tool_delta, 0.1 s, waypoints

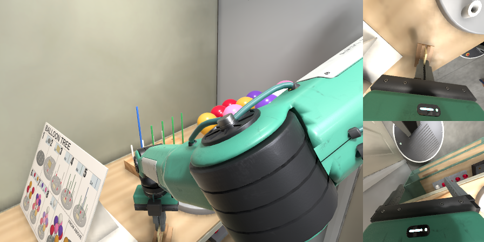R 472 447 703, 0 100 0, -88 0 -47, 110. L -82 506 465, 1 100 -1, 100 -1 -8, 3. Base. Camera 569, -2 39 92, 100 5 0

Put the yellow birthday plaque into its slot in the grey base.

R500500500500500499500 L501500478501500500497
